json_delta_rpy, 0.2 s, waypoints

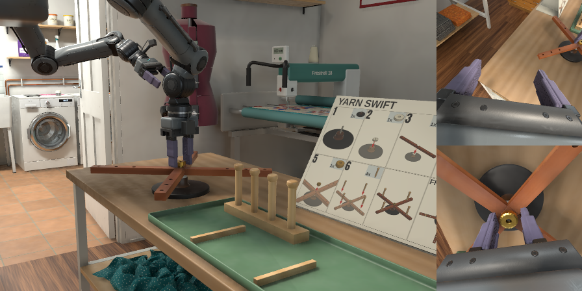R 351 -373 84, 0 0 -100, 98 19 0, 39. L 538 83 286, 40 -72 -56, -90 -43 -9, 94. Base. Camera -208 -1422 331, 54 83 -17, 84 -55 0

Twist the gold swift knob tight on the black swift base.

{"right": {"position": {"x": 0.0, "y": -0.5, "z": -0.1}, "grip": 0.01}}
